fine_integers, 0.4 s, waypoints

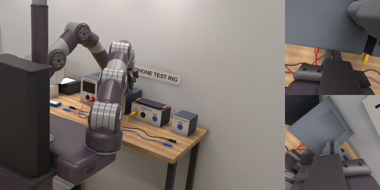R 626 92 132, 40 15 -90, 83 -48 29, 14. L 543 114 47, 32 0 -95, 0 -100 0, 11. Base. Camera -783 -816 657, 82 48 -31, 53 -84 9
62576,9172,13245,25432,15574,6636,1392,54270,11432,4721,30997,-62,5046,1091,0,0,0

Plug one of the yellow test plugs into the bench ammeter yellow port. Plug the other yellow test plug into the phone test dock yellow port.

62725,9224,13068,25447,15582,6606,1392,55616,11433,4860,30853,-57,5722,43,6,4,-1
